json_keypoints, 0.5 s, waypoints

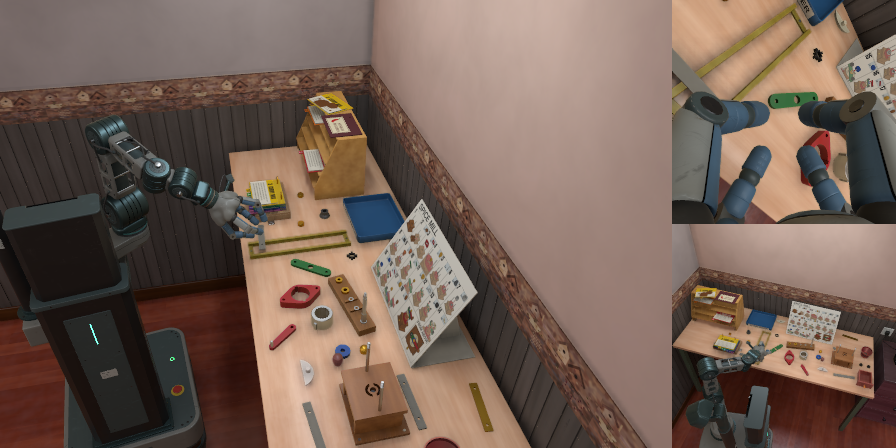R -104 -513 155, -13 -72 -68, -99 4 15, 43, tips 0 -31 158, 31 0 158, 0 31 157, -31 0 157. Base. Camera -1423 -264 1184, 74 -29 -61, -35 -94 1
{"arm": {"points": [-87.8, -426.2, 236.0, -72.6, -514.5, 150.2, -135.2, -511.8, 159.7], "thumb": [0.0, -31.4, 157.7], "index": [31.2, 0.0, 157.5], "middle": [0.0, 31.0, 157.1], "ring": [-31.2, 0.0, 157.2]}, "base": [0.0, 0.0, 0.000]}

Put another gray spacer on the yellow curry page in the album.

{"arm": {"points": [-87.1, -426.1, 236.2, -71.7, -514.5, 150.3, -134.5, -511.7, 159.8], "thumb": [0.0, -30.6, 157.6], "index": [30.7, 0.0, 157.5], "middle": [0.0, 30.6, 157.1], "ring": [-30.8, 0.0, 157.1]}, "base": [-157.2, -2.3, 0.029]}
